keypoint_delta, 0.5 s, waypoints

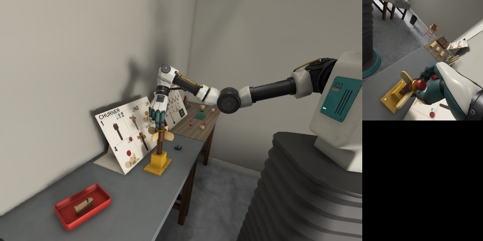R -60 329 717, 0 100 0, -11 0 -99, 24, tips 15 27 124, 24 67 125, 6 66 125, -10 40 62, -21 39 56. Base. Camera 563, 4 38 92, 99 -11 0

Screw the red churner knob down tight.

R500500500521500473483500526t502517495i499491497m500490496r500501495l500501496 B500500500
